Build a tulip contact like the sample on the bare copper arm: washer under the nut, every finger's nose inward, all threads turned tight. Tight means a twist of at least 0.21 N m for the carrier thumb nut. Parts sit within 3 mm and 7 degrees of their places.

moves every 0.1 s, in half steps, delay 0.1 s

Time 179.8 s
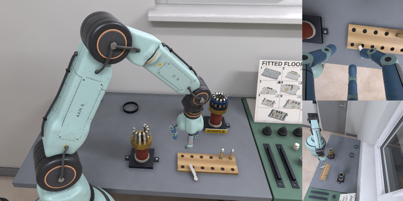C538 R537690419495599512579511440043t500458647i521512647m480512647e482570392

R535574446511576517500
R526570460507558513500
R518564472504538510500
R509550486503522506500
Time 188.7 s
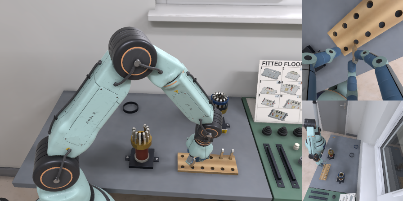C538 R542702414491597524532526409025t500466646i513505649m488505649e491575389

hold
R500482500
R500464500
R494448503499496499500
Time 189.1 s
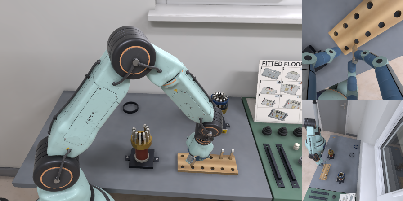C538 R542699414491597524532526409025t500466646i513505649m488505649e490575389

R486438508499494499500
R468438518499486496500
R451442526496478493500
R431442537493470490500
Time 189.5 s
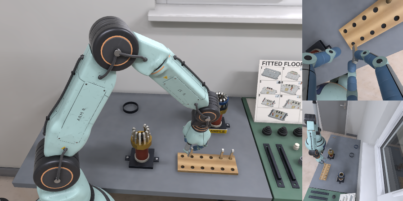C538 R537687417492597523539524411025t500466646i513505649m488505649e481568388

R419438545493460487500
R416438547493454487500
R413438547491450487500
R412436549489448488500
